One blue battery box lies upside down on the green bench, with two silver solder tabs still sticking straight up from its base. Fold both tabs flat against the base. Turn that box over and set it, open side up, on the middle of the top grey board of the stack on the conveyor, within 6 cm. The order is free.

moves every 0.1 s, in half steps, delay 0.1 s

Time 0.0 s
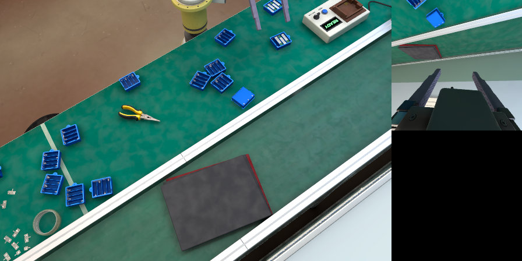C564 R537689425522563425597494524080e477606508

hold
R499500498500502500500
R496504495503506497500
R490512489508514493500
R481520482512526487500
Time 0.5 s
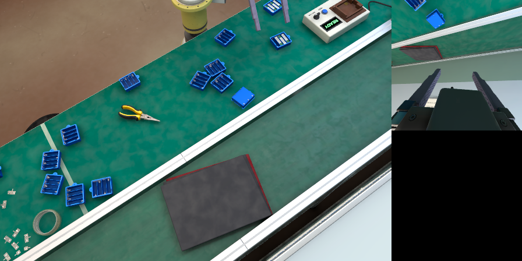C564 R536690424520564426598491518080e478606507

R475528477515536484500
R469534473520546480500
R464542471523554475500
R457550471524564472500
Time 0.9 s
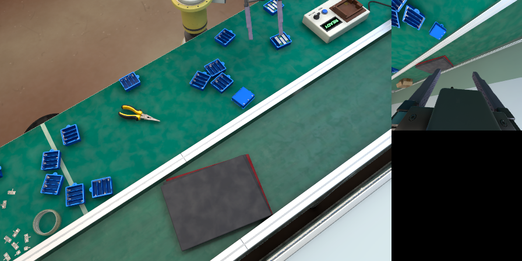C564 R529698418507573432595475482080e483607501

R454558472526570471500
R455562476527576469500e535510438
R457566481527580469500e533514433
R461570486525584470500e527522433
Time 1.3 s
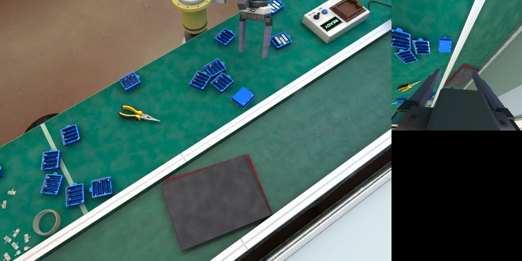C564 R519712413491586450561465429080e491610487

R464568490525586470500e520526431
R469568492523584470500e515528431
R478564493522582473500e510530433
R485560495521580475500e505532437
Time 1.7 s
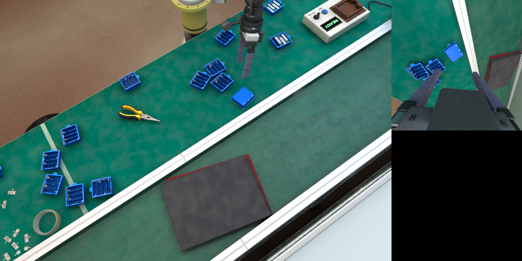C564 R513727411487596475497475403080e494617472

R490554495519574476500e500530441
R494548496518566479500
R496542495515556482500
R500532494512546487500
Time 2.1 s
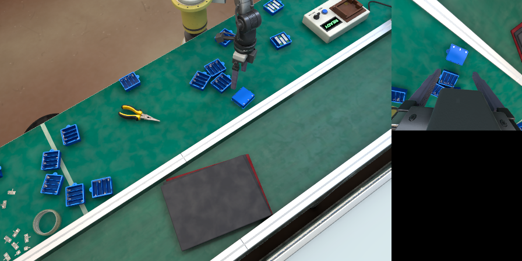C564 R511737410495600494446492416080e494623460

R500524494509536490500
R501516496506524494500
R501510497502512495500
R500504500501504497500
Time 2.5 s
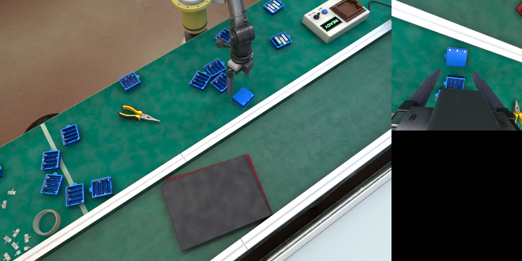C564 R511742409500600500430500429080e493626456

hold
hold
R500510500500500500460
R501520502500502500460
R499526503500502500460
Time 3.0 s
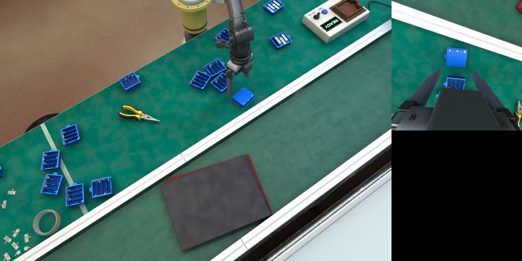C564 R511743409500600500430500429071e493628455

R499530504500500500460
R499530504500500500472
R501530502
R502530499
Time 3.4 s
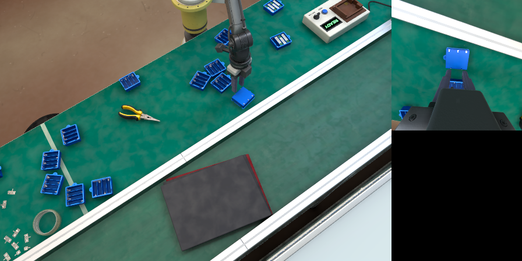C564 R511749410500600500429500429021e494631452

R504528499
R505522496
R506518494
R507518491
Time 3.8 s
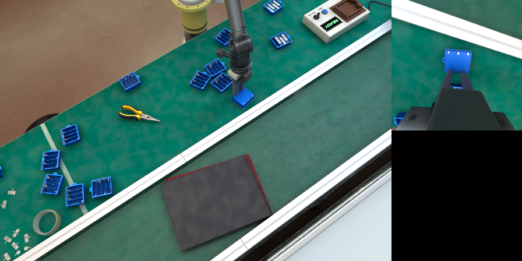C564 R512754409500600501429500429021e495634450

R509522490
R504518494
hold
hold
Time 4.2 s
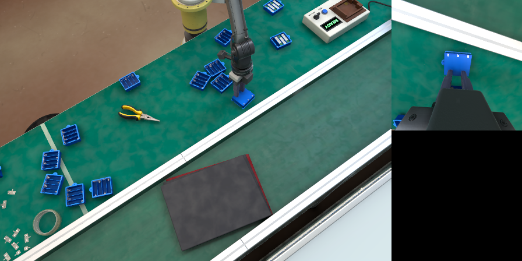C564 R513755408499600501429500430021e496635449

R505498496501500496500
R503484497504502492500
R501480497510502481500
R500482500515504471507
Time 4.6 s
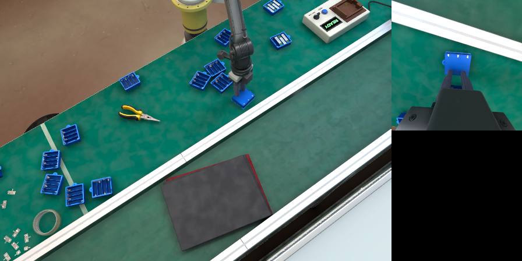C564 R513753408506600505429508430021e493634449

R500490500513506465500
R500494500508506463525
R500496500502508463500
R502496499495508463528
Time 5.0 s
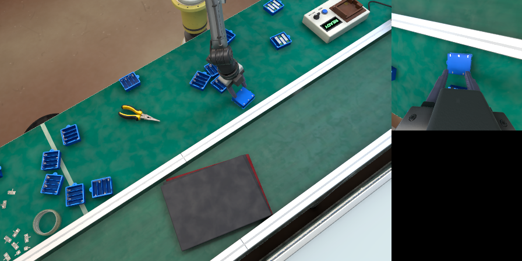C564 R513751408533594510431531435048e483635446

R501498497488510466500
R501496497482510468518
R500496500477510472500e469498509
R499498498472510476500
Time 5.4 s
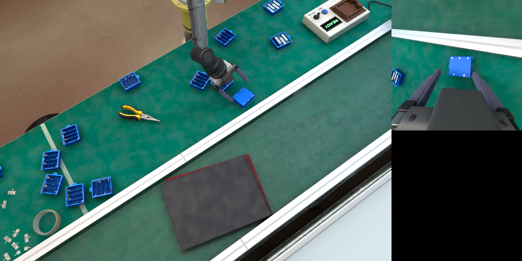C564 R513751408555583495435540436080e476635447

R499498498468510482500
R501498497465510487500
R502500499464510496500
R502500499462508501500
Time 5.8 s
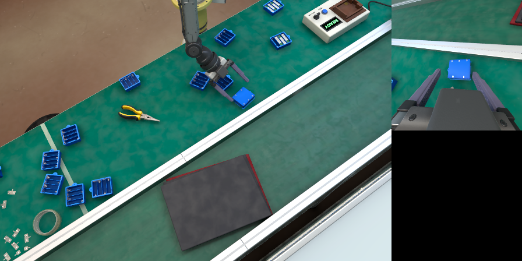C564 R513751408561573471433529432080e473637453

R502502499462506507500
R500502500467504514500
R500502500474502516500
R500502500481500513500
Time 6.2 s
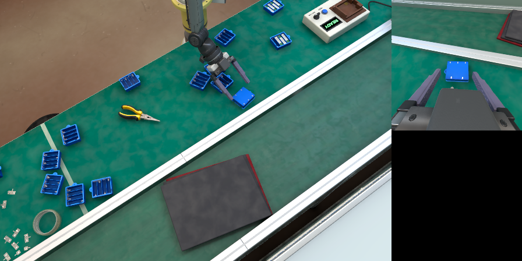C564 R513751408554569451429506430080e476639462

R500502500490500508500
R500500500495500504500
Re500504511
hold
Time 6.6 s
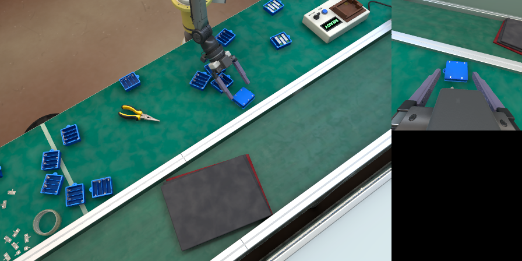C564 R513751408552568448429500429080e477640465

R500500500
hold
R500502500
R503510497
R505520492e502520493
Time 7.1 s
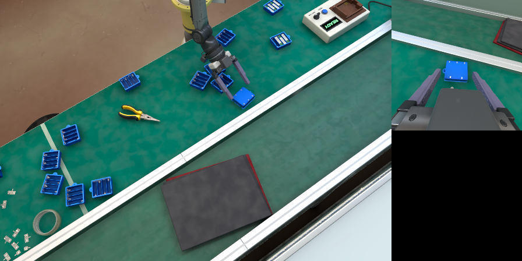C564 R513752407552568448429500429080e477641465

R507524491e503528497
R507524491e503528501
R506518494e501522502
R503510497e501514504
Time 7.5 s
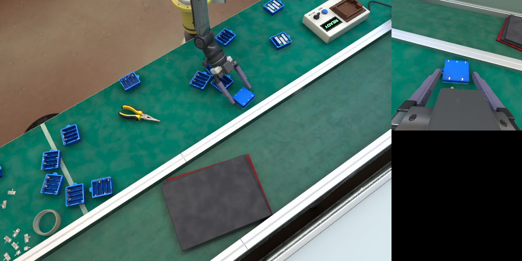C564 R515757405552568448429500429080e478647465

R502504499e499508504
R502502499e498506507
Re498504505
hold
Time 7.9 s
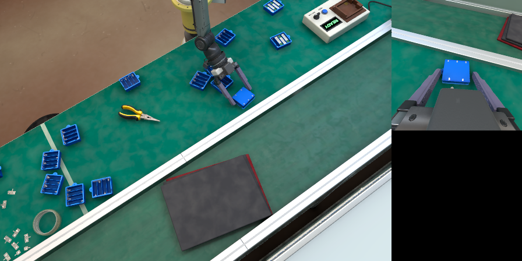C564 R515758405552568448429500429080e478648466

hold
R500500500500500500482
hold
hold
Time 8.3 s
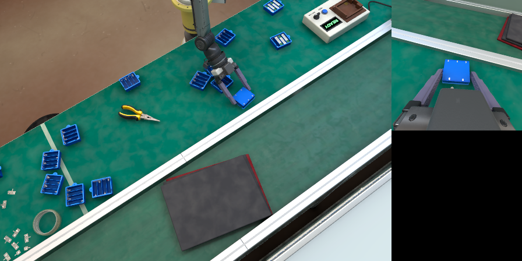C564 R515758405552568448429500429064e478648466

hold
R500498500
R500488500
R499476498502498499500
R495466498508492499500
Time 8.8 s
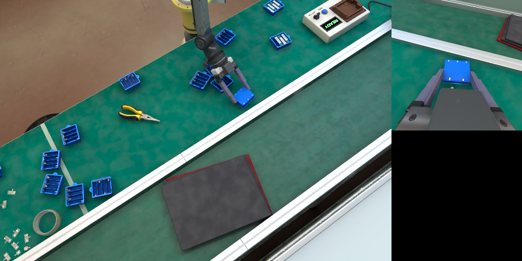C564 R515755405552568449430500429064e478646467

R490462495515488501500
R487470492516490503500
R485484493514492503500
R489494498508494504500
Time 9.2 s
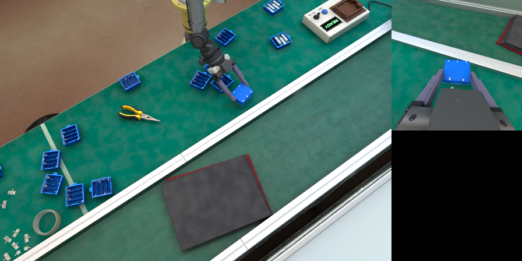C564 R513749404555574460435507424064e475638462

hold
R500500500500500500500
hold
R499500498502500499492
R491496493510494503500
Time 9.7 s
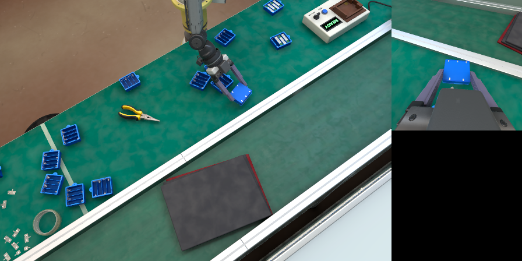C564 R512748404554575462436508424064e475637461

R480492490517488507492
R472490487523486511500
R469490486526484514500
R469490486528484518500
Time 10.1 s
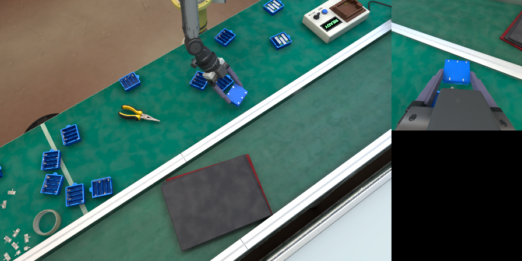C564 R506746401552584481443516419064e473633453

R469490484528484520500
R469490484529484521500
R469490486528484524500
R473490489526486525500
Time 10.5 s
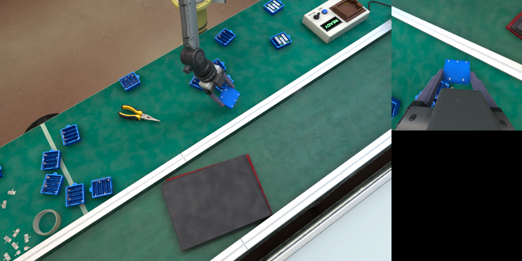C564 R500744398538592506450526417064e473634445

R474492488525486527500
R474494488523488528500
R476494487521488529500
R479494489520488531500
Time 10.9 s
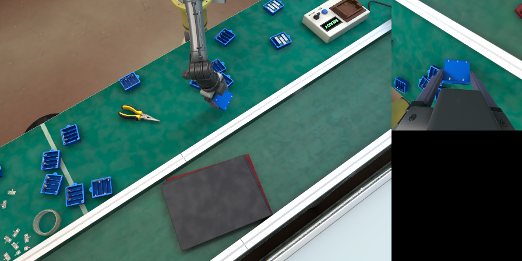C564 R494742395517595525452530418064e478641438

R480496490518488532500
R482498492516488532500
R485500493514488533500
R487504492512490534500
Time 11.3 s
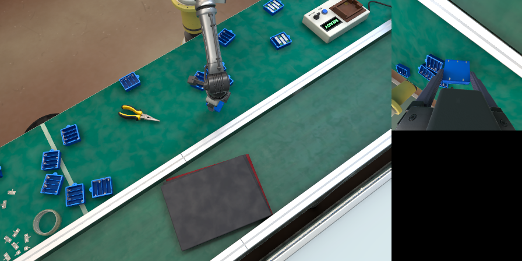C564 R490742393490592538452529417064e485651433

R489510493510490535500
R490514495507490538500
R490516495505490537500
R492518496502490535500
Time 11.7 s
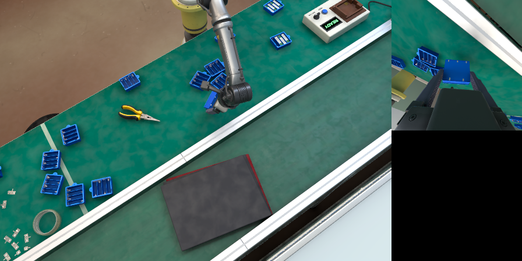C564 R488744391463583541451520415064e493662430

R495522498500492536500
R497524497497492537500
R499524498496492536500
R502522499495494527500
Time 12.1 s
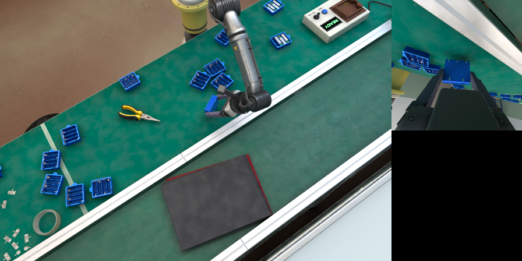C564 R487749391439570537453506412064e502674429

R501520502496496518500
R500512500
hold
hold
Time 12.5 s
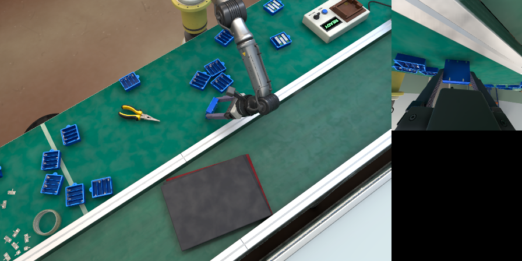C564 R487752391432565535454500411064e505678429

R500502500499498498516
hold
R500502500500500500500
hold
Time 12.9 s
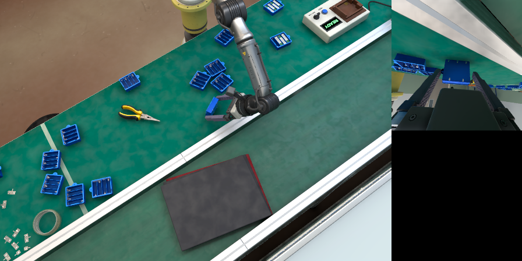C564 R487752391432565535454500411080e505678429

R500498500498500494500
R502496499492500484500
R502494499487500477500
R502494499485500471500
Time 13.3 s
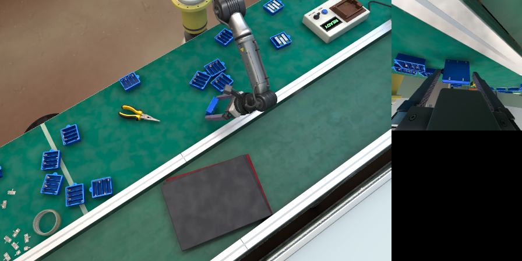C564 R487751391439573531455500411080e502669431

R500494500484500468500
R500494500483500466500
R502494499483500466500
R502492499483500466500
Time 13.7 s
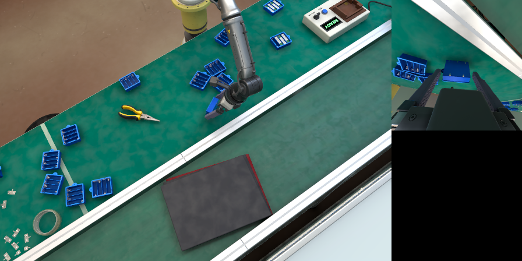C564 R487750391460589520455500411080e495653435

R499494498484502468500
R500496500484500468500
R502496499483500466500
R500496500481500466500
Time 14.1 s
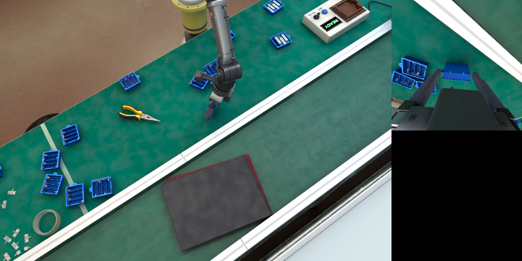C564 R488749391484598508454500411080e486641441

R500498500484500468500
R500498500484500468500
R500498500483500466500
R500498500483500466500
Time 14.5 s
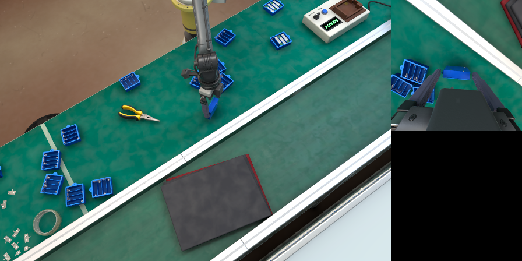C564 R487749391510599495454500411080e476635445

R500500500484500468500
R501500502484500468500
R501500502484500468500
R500502500483500466500
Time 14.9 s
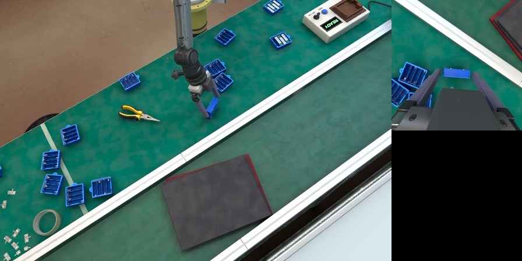C564 R487749391534593483454501411080e468634448

R500500500482498468500
R500500500484498474500
R499500498489500481500
R499500498494500489500
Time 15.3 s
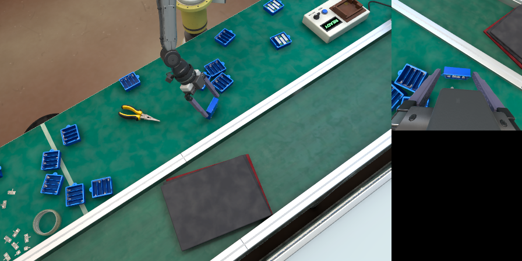C564 R487749391551582473454500411080e461638449

R500500500499500496500
hold
hold
R500500500500500500484
hold
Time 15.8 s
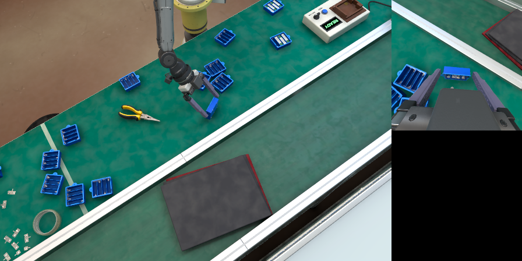C564 R487749391553581473454500411080e460639449

hold
hold
R500494500
R500480500500498500500
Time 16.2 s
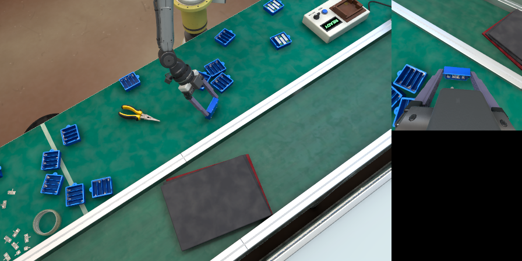C564 R487749391553581473454500411067e460638450

R501470497498492505500
R502466493496482512500
R503470490495476515500
R503478484493474517500
